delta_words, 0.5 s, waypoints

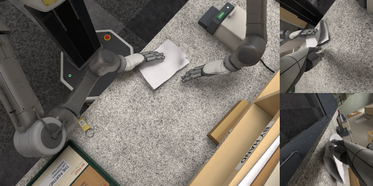R 5 957 312, 35 87 -34, 73 -3 68, 40, tips 30 105 101, 29 155 104, 5 166 110, -19 156 105. L 285 896 243, 15 87 -48, 89 -33 -32, 39, tips 31 -105 101, 29 -155 105, 4 -165 110, -19 -156 105. Camera 953, -1 97 23, 100 1 0

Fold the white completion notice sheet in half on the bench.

R up 1 away 1 close 1t500500500i500499500m500500500r499501500 L right 13 up 2 away 24 tipaway 3 cw 5 tipright 1 close 1t500500500i500500499m499500500
